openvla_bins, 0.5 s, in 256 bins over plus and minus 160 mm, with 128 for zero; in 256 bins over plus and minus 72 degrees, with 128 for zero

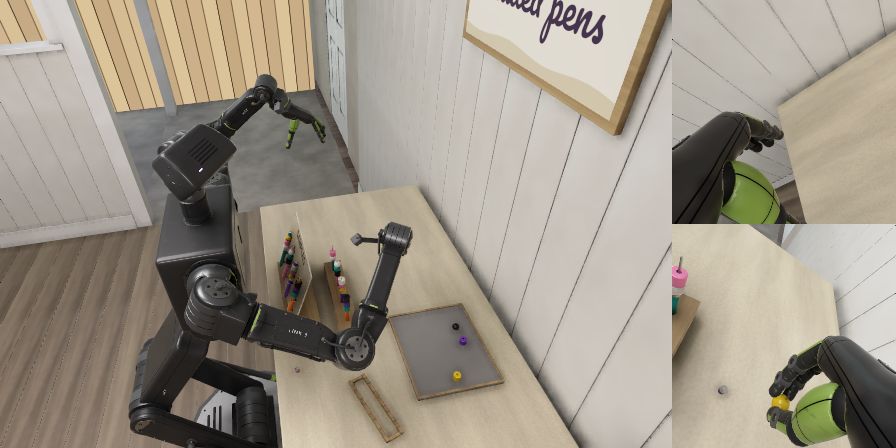R 154 121 1293, 5 79 62, 8 -62 78, 10, tips 15 35 124, 24 57 125, 6 63 125, -10 42 56, -22 42 51. L -101 -272 1471, 5 79 62, -95 22 -21, 96, tips 15 12 123, 21 -106 124, 4 -106 125, -13 -107 122, -28 -104 102. Base. Camera 1035, -5 -79 -62

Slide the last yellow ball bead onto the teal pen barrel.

50 87 149 126 104 109 0 128 128 128 128 128 128 128 128 128 128 128 128 128 128 128 128 128 128 128 128 128 255 128 128 128 128 128 128 128 128 128 128 128 128 128 128 128 128 128 128
